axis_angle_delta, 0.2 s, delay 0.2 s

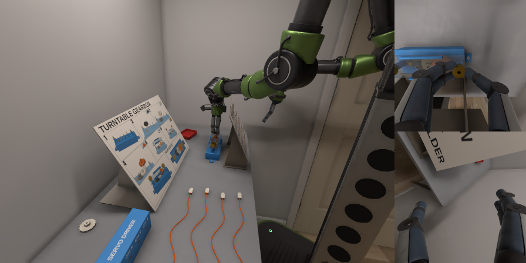R 356 -147 182, 68 19 -71, 68 18 71, 126, tips 0 -75 146, 12 74 147, -12 74 147. L 469 40 83, -2 0 -100, 40 -92 -1, 14, tips 0 16 145, 12 -16 146, -12 -15 146. Base. Camera -22 749 443, 61 -69 -39, -75 -66 1

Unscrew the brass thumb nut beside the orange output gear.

right position: 0.0 0.0 0.0; thumb: 0.0 0.0 0.0; middle: 0.0 0.0 0.0
left position: 0.0 0.0 0.0; rotation: 0.01 -0.03 1.00 27.7; gripper: 0.0; thumb: 0.0 -1.1 -0.4; index: 0.0 0.8 -0.3; middle: 0.0 0.9 -0.3
base: 0.0 0.0 0.0
